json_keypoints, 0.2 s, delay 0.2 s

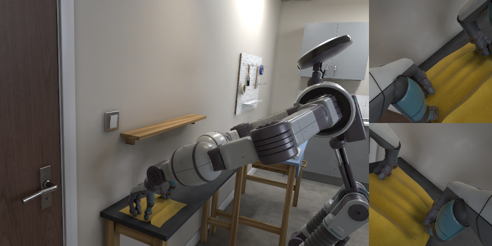R 684 416 825, 2 0 -100, 99 17 2, 0, tips 21 47 152, 31 57 153, 5 60 153. L 681 610 821, 0 -1 -100, -98 18 0, 29, tips 21 -33 153, 30 -82 155, 6 -83 155. Base. Camera 51 1520 1437, 44 -88 -19, -89 -46 6
{"right": {"points": [682.6, 415.4, 945.2, 674.6, 413.9, 825.1, 694.3, 417.2, 825.4], "thumb": [20.5, 46.9, 152.1], "index": [30.5, 57.3, 153.1], "middle": [4.8, 59.7, 153.1]}, "left": {"points": [680.9, 610.3, 940.9, 657.0, 614.1, 820.8, 705.6, 605.1, 821.0], "thumb": [21.4, -32.5, 153.5], "index": [29.8, -82.2, 154.6], "middle": [5.8, -82.6, 154.7]}, "base": [0.0, 0.0, 0.000]}

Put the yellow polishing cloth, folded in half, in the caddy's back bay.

{"right": {"points": [678.1, 416.5, 962.2, 674.0, 415.4, 841.8, 694.0, 418.8, 842.8], "thumb": [25.1, 73.5, 141.3], "index": [28.3, 41.9, 145.8], "middle": [6.8, 51.7, 149.1]}, "left": {"points": [679.2, 611.6, 935.7, 654.2, 615.6, 815.5, 705.9, 606.0, 815.9], "thumb": [20.4, -29.5, 154.5], "index": [29.8, -82.1, 154.6], "middle": [5.8, -82.6, 154.8]}, "base": [-0.1, 0.0, 0.000]}
